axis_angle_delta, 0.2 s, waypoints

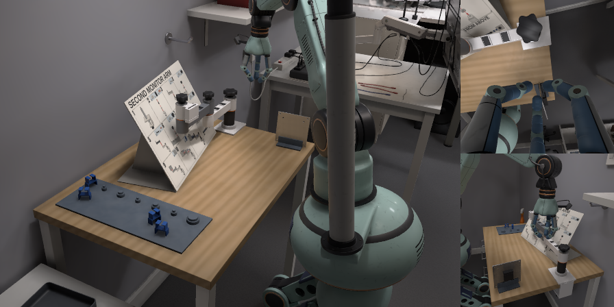R 366 -406 1004, 1 0 -100, -65 -76 0, 21, tips 0 -17 145, 16 10 145, -16 9 145. Base. Camera -214 1012 1529, 37 -79 -48, -89 -45 5

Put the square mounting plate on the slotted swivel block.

position: -4.6 0.1 -0.1; rotation: 0.02 0.02 -1.00 19.5; gripper: 0.9; thumb: 0.0 0.6 -0.2; index: -0.8 -0.5 -0.3; middle: 0.7 -0.4 -0.3
base: 0.0 0.0 0.0
